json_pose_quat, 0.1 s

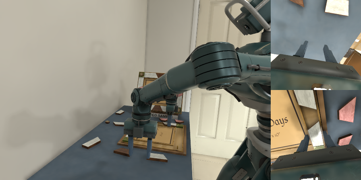R 395 -271 26, 1 0 -100, 0 -100 0, 48. L 461 253 85, 0 0 -100, -100 0 0, 54. Base. Camera 326 866 430, 25 -95 -18, -97 -26 4
{"right": {"position": [0.395, -0.271, 0.026], "rotation": [0.001, -1.000, 0.000, -0.004], "gripper": 0.048}, "left": {"position": [0.461, 0.253, 0.085], "rotation": [0.000, -0.706, 0.708, 0.000], "gripper": 0.054}, "base": [0.000, 0.000, 0.000]}

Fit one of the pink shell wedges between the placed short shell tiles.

{"right": {"position": [0.394, -0.271, 0.039]}, "left": {"rotation": [0.001, -0.706, 0.708, 0.000]}}
